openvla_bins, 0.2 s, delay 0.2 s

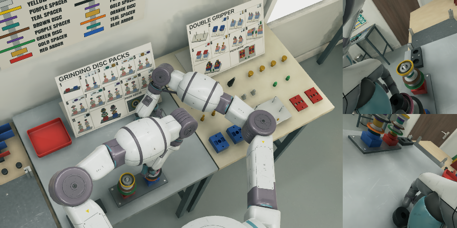R -117 29 1888, -12 48 87, -64 64 -44, 28, tips 24 24 133, 24 92 135, 8 54 92. L -69 204 1629, -11 48 87, 57 -69 45, 18, tips 24 -31 134, 26 -83 136, 9 -56 79. Base. Camera 1676, 11 -48 -87

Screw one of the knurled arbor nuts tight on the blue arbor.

128 128 128 128 128 128 60 128 128 128 128 128 128 128 128 128 129 127 129 136 90 57 49 128 131 128 127 125 129 128 128 128 128 128 128
